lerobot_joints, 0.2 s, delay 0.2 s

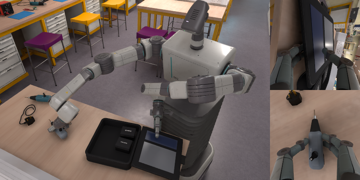R joints 95 28 -79 49 -135 96 22, 769 -371 847, 10 -56 -82, -99 3 -14, 35, tips 0 -25 144, 12 26 145, -12 27 146. L joints 123 -5 -119 111 -108 104 148, 447 49 853, 64 51 -58, 49 30 82, 39, tips 0 28 146, 12 -27 147, -12 -27 147. Torso joints 167. Camera 1038 435 1709, -57 -53 -63, -68 73 1
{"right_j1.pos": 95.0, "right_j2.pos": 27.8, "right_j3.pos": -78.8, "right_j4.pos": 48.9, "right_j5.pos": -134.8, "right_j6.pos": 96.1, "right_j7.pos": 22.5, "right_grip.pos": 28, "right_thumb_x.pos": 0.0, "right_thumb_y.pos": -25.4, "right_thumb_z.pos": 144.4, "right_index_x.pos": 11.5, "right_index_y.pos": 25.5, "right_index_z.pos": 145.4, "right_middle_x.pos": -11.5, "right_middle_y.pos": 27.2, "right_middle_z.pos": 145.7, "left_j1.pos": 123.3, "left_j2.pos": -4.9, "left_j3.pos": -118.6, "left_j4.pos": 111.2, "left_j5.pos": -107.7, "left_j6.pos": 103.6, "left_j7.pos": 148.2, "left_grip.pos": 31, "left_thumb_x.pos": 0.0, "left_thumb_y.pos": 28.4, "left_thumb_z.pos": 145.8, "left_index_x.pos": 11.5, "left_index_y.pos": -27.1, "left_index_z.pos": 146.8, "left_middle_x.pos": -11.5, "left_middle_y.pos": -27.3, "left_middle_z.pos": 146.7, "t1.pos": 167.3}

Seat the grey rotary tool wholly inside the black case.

{"right_j1.pos": 97.0, "right_j2.pos": 28.9, "right_j3.pos": -79.1, "right_j4.pos": 51.1, "right_j5.pos": -133.8, "right_j6.pos": 97.5, "right_j7.pos": 17.1, "right_grip.pos": 15, "right_thumb_x.pos": 0.0, "right_thumb_y.pos": -2.7, "right_thumb_z.pos": 135.6, "right_index_x.pos": 11.5, "right_index_y.pos": 7.0, "right_index_z.pos": 139.8, "right_middle_x.pos": -11.5, "right_middle_y.pos": 8.2, "right_middle_z.pos": 140.7, "left_j1.pos": 123.2, "left_j2.pos": -5.1, "left_j3.pos": -118.7, "left_j4.pos": 111.1, "left_j5.pos": -107.8, "left_j6.pos": 103.7, "left_j7.pos": 148.3, "left_grip.pos": 32, "left_thumb_x.pos": 0.0, "left_thumb_y.pos": 28.3, "left_thumb_z.pos": 145.9, "left_index_x.pos": 11.5, "left_index_y.pos": -27.6, "left_index_z.pos": 146.6, "left_middle_x.pos": -11.5, "left_middle_y.pos": -32.3, "left_middle_z.pos": 147.3, "t1.pos": 167.3}
